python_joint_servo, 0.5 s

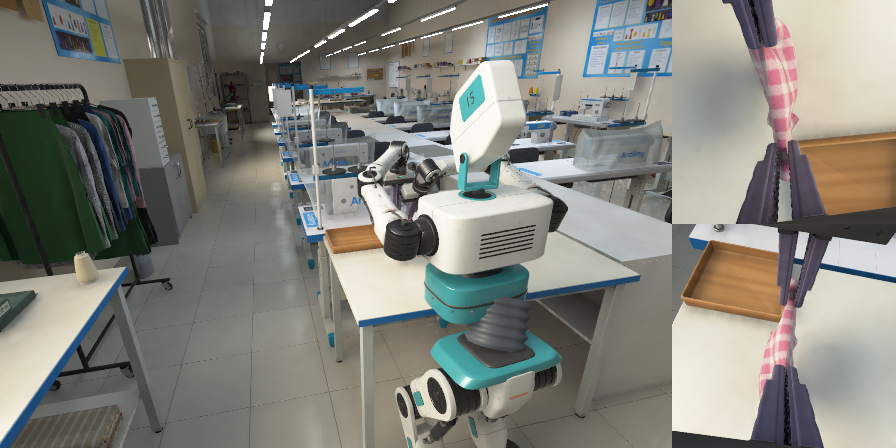R joints 108 11 -85 111 -104 100 101, 450 6 228, 57 -4 -82, -6 -100 1, 2. L joints 103 -2 -84 45 -87 100 -135, 575 0 212, 6 -1 -100, 6 100 -1, 11. Torso joints 277. Base. Camera -758 658 743, 89 -26 -37, -30 -95 -5
right.servo_j([1.885, 0.194, -1.486, 1.939, -1.821, 1.737, 1.766])
right.gripper.move(0.002)
left.servo_j([1.793, -0.039, -1.463, 0.787, -1.520, 1.747, -2.362])
left.gripper.move(0.011)
torso.move(0.277)
base.move(0.000, 0.000, 0.000)

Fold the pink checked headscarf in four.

right.servo_j([1.881, 0.316, -1.456, 1.994, -1.831, 1.627, 1.416])
right.gripper.move(0.000)
left.servo_j([1.811, 0.075, -1.439, 0.881, -1.503, 1.741, -2.079])
left.gripper.move(0.005)
